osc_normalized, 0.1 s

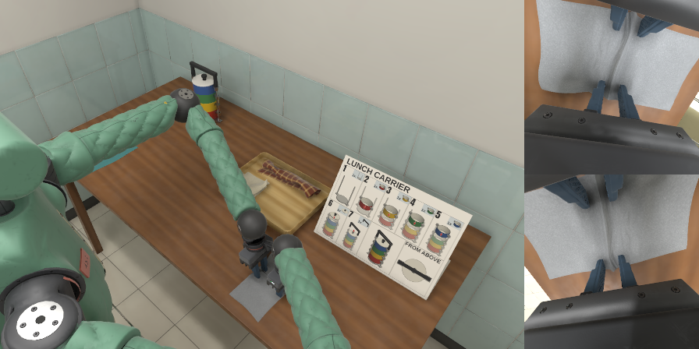R 645 -140 794, -1 3 -100, 93 37 0, 25. L 614 -48 795, 6 -14 -99, -93 -37 0, 25. Base. Camera 275 -745 1931, 33 66 -68, 89 -45 -1

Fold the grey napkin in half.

[0.000, 0.000, 0.000, 0.000, 0.000, 0.000, 0.56, 0.001, 0.002, 0.000, 0.000, 0.000, 0.000, 0.56, 0.000, 0.000, 0.000]
